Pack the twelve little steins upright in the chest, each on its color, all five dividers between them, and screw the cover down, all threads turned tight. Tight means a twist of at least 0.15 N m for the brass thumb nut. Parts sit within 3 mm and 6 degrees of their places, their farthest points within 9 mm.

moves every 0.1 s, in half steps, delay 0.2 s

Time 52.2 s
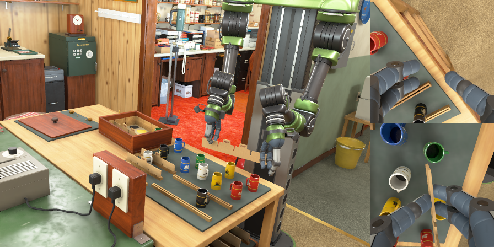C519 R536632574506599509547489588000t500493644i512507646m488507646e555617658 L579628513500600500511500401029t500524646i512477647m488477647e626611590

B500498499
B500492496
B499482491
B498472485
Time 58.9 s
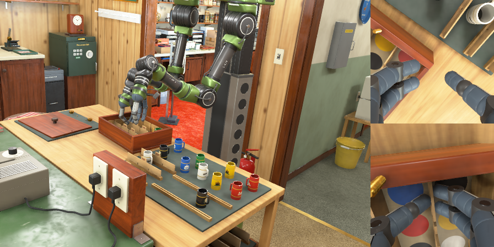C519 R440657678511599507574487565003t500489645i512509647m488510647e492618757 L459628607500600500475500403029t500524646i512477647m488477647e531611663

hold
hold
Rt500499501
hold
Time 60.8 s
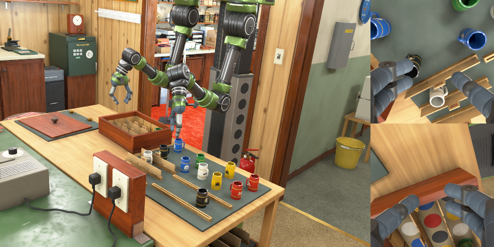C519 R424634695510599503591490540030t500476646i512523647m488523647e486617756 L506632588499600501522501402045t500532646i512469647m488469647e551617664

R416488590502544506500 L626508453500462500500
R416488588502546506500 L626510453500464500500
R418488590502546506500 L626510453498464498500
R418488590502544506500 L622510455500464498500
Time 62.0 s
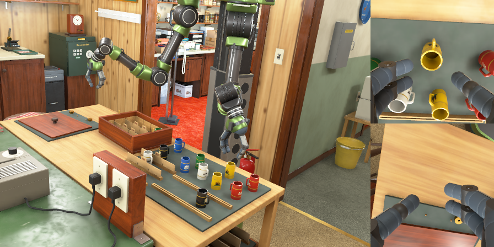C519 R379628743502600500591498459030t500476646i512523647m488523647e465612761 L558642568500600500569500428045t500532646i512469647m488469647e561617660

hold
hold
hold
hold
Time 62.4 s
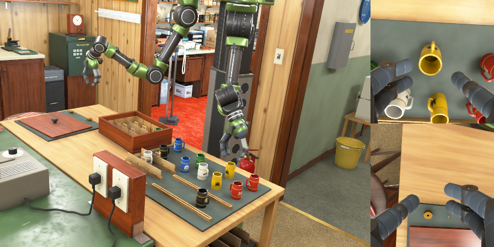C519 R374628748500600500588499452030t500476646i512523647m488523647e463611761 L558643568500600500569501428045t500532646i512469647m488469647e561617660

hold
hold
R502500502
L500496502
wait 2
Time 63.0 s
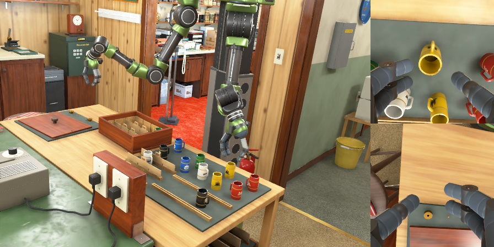C519 R374628748500600500588500452030t500476646i512523647m488523647e463611761 L558643568500600500569500428045t500532646i512469647m488469647e561617660

hold
L502510502
L502520502
L502534504
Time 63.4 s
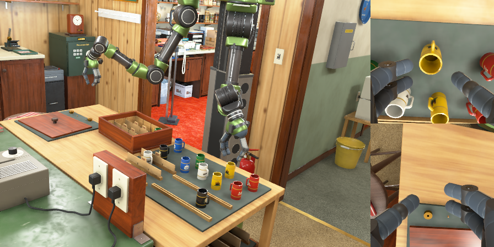C519 R374628748500600500588500452030t500476646i512523647m488523647e463611761 L558643568500600500569500428045t500532646i512469647m488469647e561617660

L502540504
L502540504
L500532502t500495500i500504500m500505500
L500522502i500505500
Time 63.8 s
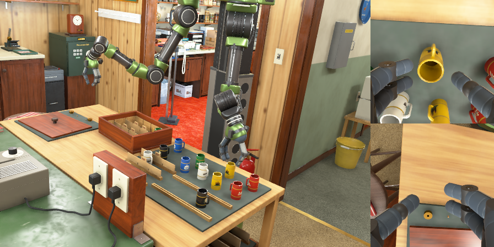C519 R374628748500600500588500452030t500476646i512523647m488523647e463611761 L558650568500600500569501428045t500532646i512469647m488469647e562618662

Lt500494500i500505500m500506500
Lt500494500i500505500m500506500
Lt500494500i500505500m500506500
Lt500494500i500505500m500506500
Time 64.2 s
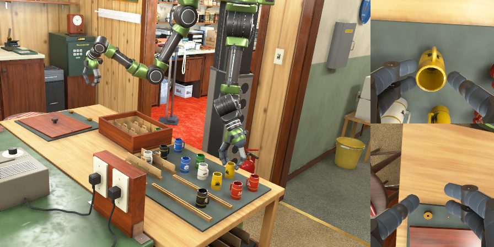C519 R374628748500600500588500452030t500476646i512523647m488523647e463611761 L558653568500600500569500428033t500525646i512475647m488475647e562618663

Lt500500499i500505500m500501500
Lt500495498i500502499m500504498
L502498502t500490496i500506498m500508497
L502482500t500486496i500507497m500510497
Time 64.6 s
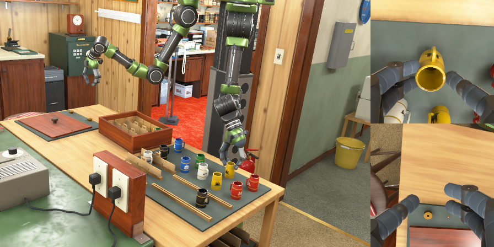C519 R374628748500600500588500452030t500476646i512523647m488523647e463611761 L558653568500600500569500428030t500524646i512478647m488477647e562618663

L502460500t500490497i500506498m500508498
L502426500
L500398504i500507498
L492384510
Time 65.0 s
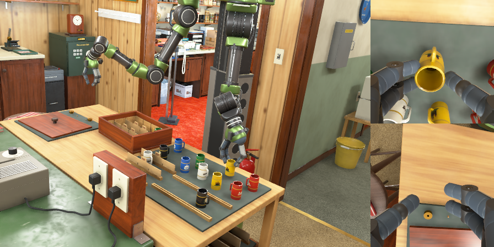C519 R374628748500600500588500452030t500476646i512523647m488523647e463611761 L558647568500600500569500428028t500522645i512477646m488477647e561618661

L479390517500502500500t500490497i500508498m500510497
L456424534500512500500t500488497i500509498m500511497
L432460551500524500500t500487496i500510497m500512496
L411488568500530500500
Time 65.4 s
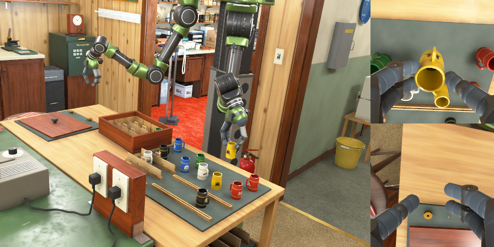C519 R374628747500600500588500452030t500476646i512523647m488523647e463611761 L554628571500600500567500426027t500522645i512478646m488477647e559616656

L401496576500532500500
L394498579502534500500
L392500579502534500500
L392500579502532500500
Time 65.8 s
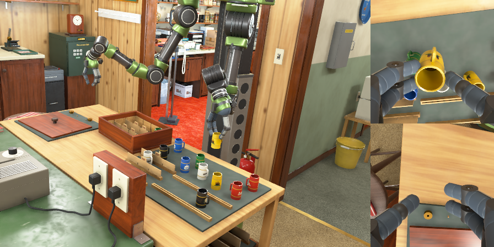C519 R374628748500600500588500452030t500476646i512523647m488523647e463611761 L537627583500600499552499414027t500522645i512478646m488477647e558618665

L394500579500532502500
L394500579500532502500
L392500579500534502500
L392500579502534502500
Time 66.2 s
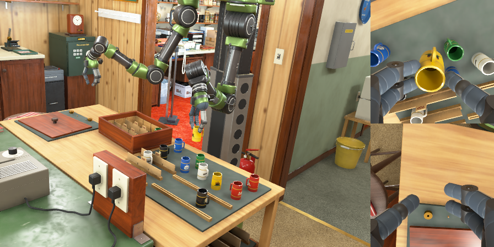C519 R374628748500600500588500452030t500476646i512523647m488523647e463611761 L518627598501600499533499406027t500522645i512478646m488477647e556619671

L392498579502532502500
L392500579502532502500
L392500579502532500500
L392500579502534500500
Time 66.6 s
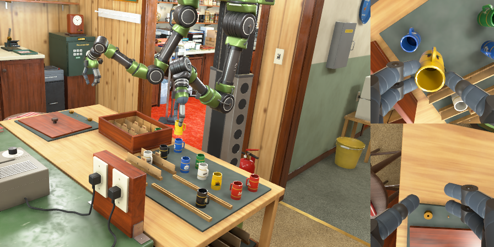C519 R374628748500600500588500452030t500476646i512523647m488523647e463611761 L498627612500600499513499401027t500522645i512478646m488477647e553619673

L393498577500532502500
L395498575500532502500
L401500572500530502500
L421498559502524502500
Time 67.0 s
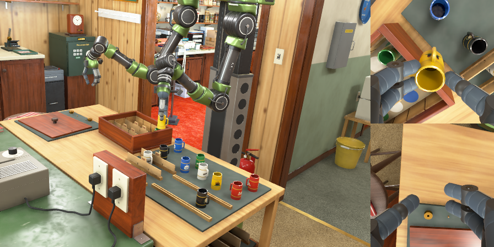C519 R374628748500600500588500452030t500476646i512523647m488523647e463611761 L479627626501600499493499400027t500522645i512478646m488477647e546618674

L444498542502518502500
L471498523
Lt500492498i500507498m500509498
hold
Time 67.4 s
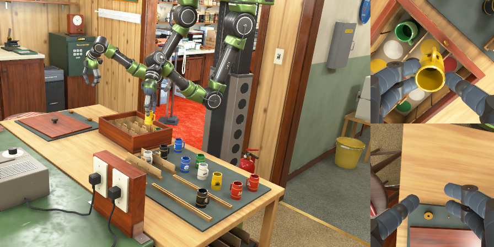C519 R374628748500600500588499452030t500476646i512523647m488523647e463611761 L467627635501600500481500402027t500522645i512478646m488477647e540616675

hold
Lt500491497
hold
hold
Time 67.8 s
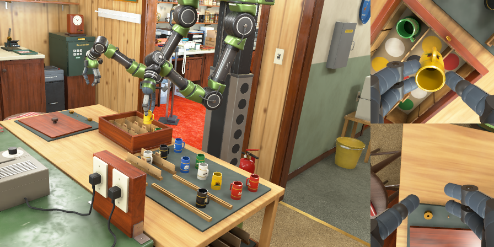C519 R374628748500600500588500452030t500476646i512523647m488523647e463611761 L466627635500600500480500402028t500522645i512478646m488477647e540616675

L504500498
hold
hold
hold
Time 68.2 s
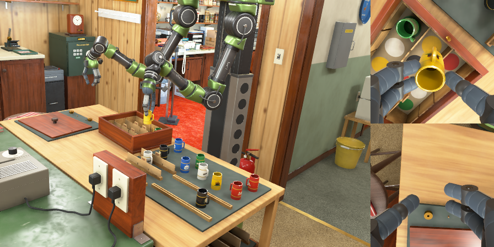C519 R374628748500600500588499452030t500476646i512523647m488523647e463611761 L467627635500600500480500402028t500522645i512478646m488477647e540616675

L504512500
L504530500502500500500
L504550498504500500500
L504564496506500502500
L504576498
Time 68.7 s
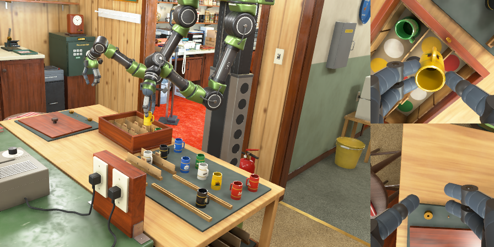C519 R374628748500600500588499452030t500476646i512523647m488523647e463611761 L467630635500600501480501402028t500522645i512478646m488477647e543617675

L504578500
L504572500m500509497
L502562500
L502546500
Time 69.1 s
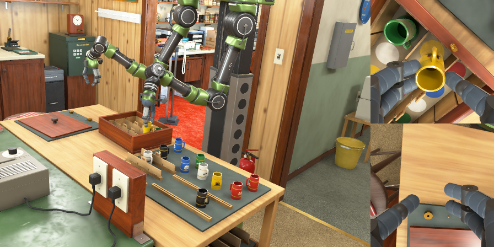C519 R374628748500600500588500452030t500476646i512523647m488523647e463611761 L467644635500600503480503402028t500522645i512478646m488477647e548618676

L502530500t500493498i500505498m500506498
L502514500t500498500i500502500m500502500
Lt500501500i500499500m500499500
Lt500502500i500498500m500498500
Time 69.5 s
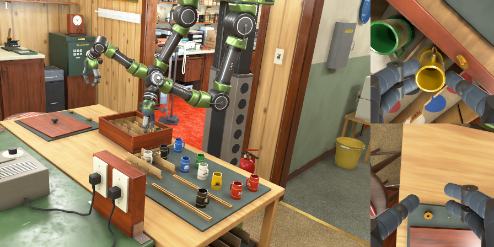C519 R374628748500600500588500452030t500476646i512523647m488523647e463611761 L467652635499600503480503402028t500523645i512478646m488477647e550619677

Lt500503500i500497500m500497500
Lt500504500i500496500m500496500
Lt500504500
hold
Lt500503500
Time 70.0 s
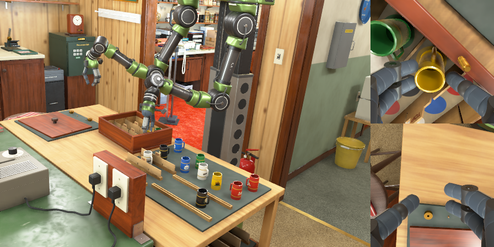C519 R374628748500600500588499452030t500476646i512523647m488523647e463611761 L467652635499600503480503402037t500527645i512473647m488472647e550619677

hold
Lt500502500
hold
hold
hold
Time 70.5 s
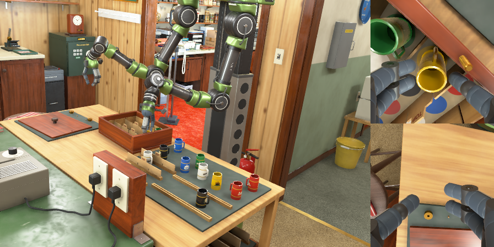C519 R374628748500600500588499452030t500476646i512523647m488523647e463611761 L467652635499600503480503402040t500529645i512472647m488472647e550619677

hold
Lt500496500i500505500m500506500
Lt500495500
Li500505500m500506500
Lt500495500i500505500m500506500
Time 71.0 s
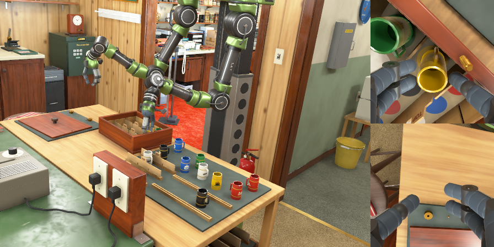C519 R374628748500600500588500452030t500476646i512523647m488523647e463611761 L467652635499600503480503402034t500526645i512476647m488476647e550619677

Lt500500501i500505500m500501499
Lt500501500i500502500
Lt500494498i500503499m500505498
L502500500t500489496i500505498m500509498
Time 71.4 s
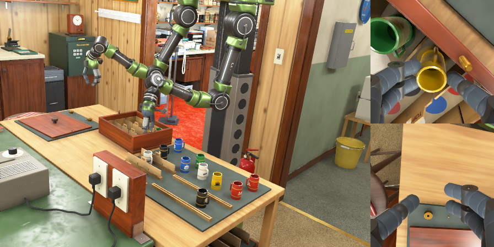C519 R374628748500600500588500452030t500476646i512523647m488523647e463611761 L467652635499600503480503402030t500526646i512479647m488478647e550619677

Li500506498
hold
L502498500i500506498m500509498
L502494500
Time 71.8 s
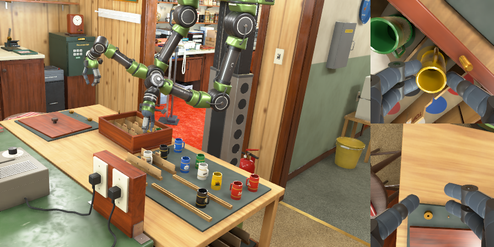C519 R374628748500600500588500452030t500476646i512523647m488523647e463611761 L467652635499600503480503402027t500523645i512479647m488478647e550619677

L502492500t500491498i500507498
hold
Lt500490497m500510497
hold
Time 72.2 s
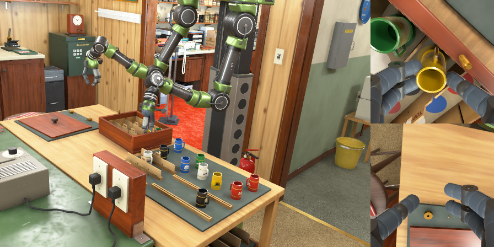C519 R374628748500600500588500452030t500476646i512523647m488523647e463611761 L467652635499600503480503402027t500524645i512479646m488479647e550619677

hold
L504498500504500502500t500489497i500508498
L504500500506500504500m500511497
L504504500
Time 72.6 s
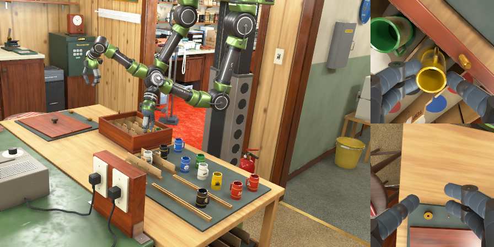C519 R374628748500600500588500452030t500476646i512523647m488523647e463611761 L467652635499600503480503402027t500523645i512479646m488479647e550619677

L504506500502500504500t500492498i500506498m500508498
L502506502t500497499i500502499m500503499
Lt500501500i500499500m500499500
Lt500502500i500498500m500498500
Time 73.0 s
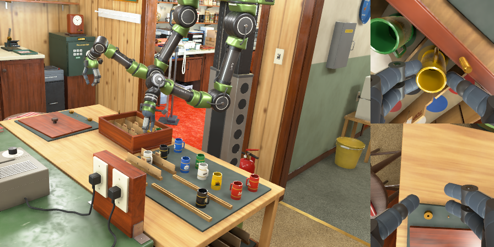C519 R374628748500600500588500452030t500476646i512523647m488523647e463611761 L467652635497600506480505402028t500524645i512479646m488478647e551619677

Lt500503500i500496500m500497500
Lt500504500i500495500m500496500
Lm500496500
Lt500503500i500498500
Lt500503500
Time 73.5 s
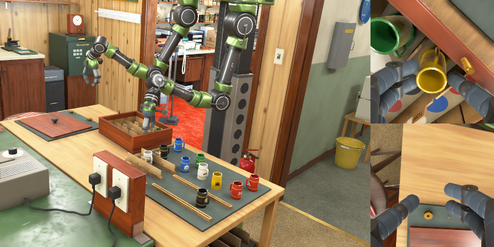C519 R374628748500600500588499452030t500476646i512523647m488523647e463611761 L467653635497600506480505402035t500527645i512475647m488475647e551619677

hold
hold
hold
hold
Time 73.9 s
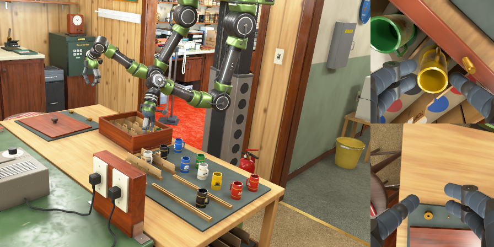C519 R374628748500600500588499452030t500476646i512523647m488523647e463611761 L467653635497600505480505402039t500530645i512474647m488473647e551619677

hold
L504486498
L504468498
L508440498t500499500i500499500m500499500
